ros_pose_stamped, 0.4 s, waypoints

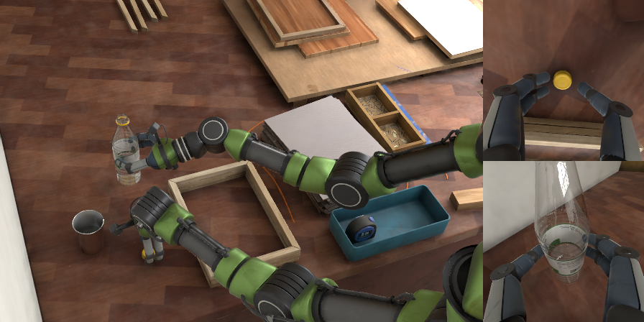R 896 -172 129, 92 0 -40, 0 -100 0, 54, tips 0 -34 145, 12 36 146, -12 38 146. L 750 -2 28, 0 0 -100, 73 -68 0, 42, tips 0 30 145, 12 -29 147, -12 -29 147. Camera 242 817 1344, 23 -65 -72, -92 -39 6
right_pose: {position: {x: 0.8957, y: -0.1715, z: 0.1286}, orientation: {x: 0.837, y: -0.002, z: 0.547, w: 0.001}}
right_gripper: {position: 0.0536}
right_thumb: {thumb_x: 0.0000, thumb_y: -0.0337, thumb_z: 0.1445}
right_index: {index_x: 0.0115, index_y: 0.0362, index_z: 0.1464}
right_middle: {middle_x: -0.0115, middle_y: 0.0377, middle_z: 0.1464}
left_pose: {position: {x: 0.7499, y: -0.0022, z: 0.0284}, orientation: {x: -0.916, y: -0.400, z: 0.002, w: 0.000}}
left_gripper: {position: 0.0418}
left_thumb: {thumb_x: 0.0000, thumb_y: 0.0300, thumb_z: 0.1453}
left_index: {index_x: 0.0115, index_y: -0.0289, index_z: 0.1466}
left_middle: {middle_x: -0.0115, middle_y: -0.0289, middle_z: 0.1466}

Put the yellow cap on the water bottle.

right_pose: {position: {x: 0.8956, y: -0.1715, z: 0.1290}, orientation: {x: 0.837, y: -0.002, z: 0.548, w: 0.001}}
right_gripper: {position: 0.0388}
right_thumb: {thumb_x: 0.0000, thumb_y: -0.0039, thumb_z: 0.1346}
right_index: {index_x: 0.0115, index_y: 0.0111, index_z: 0.1404}
right_middle: {middle_x: -0.0115, middle_y: 0.0132, middle_z: 0.1413}
left_pose: {position: {x: 0.7501, y: -0.0018, z: 0.0142}, orientation: {x: -0.917, y: -0.400, z: 0.002, w: 0.000}}
left_gripper: {position: 0.0416}
left_thumb: {thumb_x: 0.0000, thumb_y: 0.0302, thumb_z: 0.1453}
left_index: {index_x: 0.0115, index_y: -0.0287, index_z: 0.1467}
left_middle: {middle_x: -0.0115, middle_y: -0.0287, middle_z: 0.1467}
